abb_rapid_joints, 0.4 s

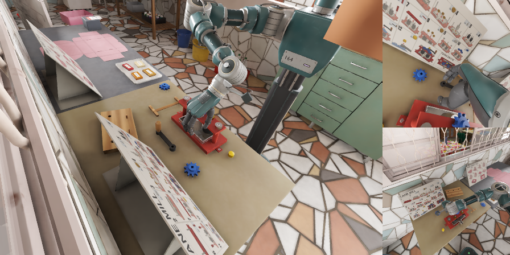R joints 93 37 -104 105 52 -78 94, 589 -97 136, -1 0 -100, 95 -32 -1, 45, tips 15 16 124, 24 77 125, 6 77 125, -10 41 65, -22 39 59. Torso joints 711. Base. Camera 976 153 592, -57 -42 -71, -67 74 11
MoveAbsJ [93.0,37.5,-103.8,104.6,51.6,-77.6,93.9], vmax, fine, tool0;
g_MoveTo 45.5;
Set_thumb [15.1,16.4,124.2];
Set_index [23.8,76.6,125.1];
Set_middle [5.8,77.1,125.1];
Set_ring [-10.1,40.6,65.1];
Set_little [-21.8,38.9,58.8];
Set_torso [710.6];
Set_base [0.0,0.0,0.0];

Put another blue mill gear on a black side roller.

MoveAbsJ [84.5,21.1,-103.5,81.0,48.8,-77.2,99.4], vmax, fine, tool0;
g_MoveTo 45.8;
Set_thumb [15.2,15.7,124.2];
Set_little [-20.8,38.9,59.4];
Set_base [0.0,-0.1,0.0];
